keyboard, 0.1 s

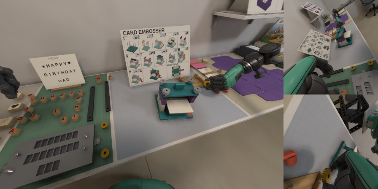R 340 318 381, -60 59 54, -42 34 -84, 17, tips 15 23 124, 15 66 125, 7 45 63, -10 43 56, -22 42 51. L -303 144 130, 12 99 8, -80 15 -58, 33, tips 16 -23 124, 23 -71 126, 6 -70 125, -10 -40 66, -21 -39 60. Base. Head 0 32. Camera 387, 0 72 69, 100 0 0

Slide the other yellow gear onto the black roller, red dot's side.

R> a2 r2 s1 i3 q3 l1 x15
